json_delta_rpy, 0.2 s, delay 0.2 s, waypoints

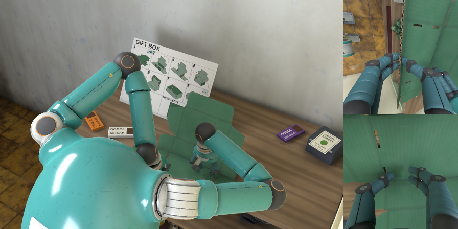R 447 -135 793, 17 4 -99, 0 100 4, 30, tips 0 -24 145, 12 23 147, -12 23 146. L 316 -33 812, 41 -1 -91, 91 0 41, 0, tips 0 8 145, 12 -6 146, -12 -6 147. Base. Camera -581 -607 2032, 65 39 -65, 52 -86 0

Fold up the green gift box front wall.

{"right": {"position": {"x": -0.1, "y": -0.1, "z": 0.1}, "rotation": {"roll": -0.1, "pitch": 0.2, "yaw": 0.4}, "thumb": {"thumb_x": 0.0, "thumb_y": -0.6, "thumb_z": 0.8}, "index": {"index_x": 0.0, "index_y": 0.4, "index_z": -0.2}, "middle": {"middle_x": 0.0, "middle_y": 0.1, "middle_z": -0.1}}, "left": {"position": {"x": -1.1, "y": -1.3, "z": -0.3}, "rotation": {"roll": 0.0, "pitch": 0.0, "yaw": 0.1}, "grip": 0.07, "thumb": {"thumb_x": 0.0, "thumb_y": 7.5, "thumb_z": 0.2}, "index": {"index_x": 0.0, "index_y": -8.2, "index_z": 0.2}, "middle": {"middle_x": 0.0, "middle_y": -8.3, "middle_z": 0.2}}, "base": {"forward": 0.2, "left": 0.5, "turn_left": 0.0}}
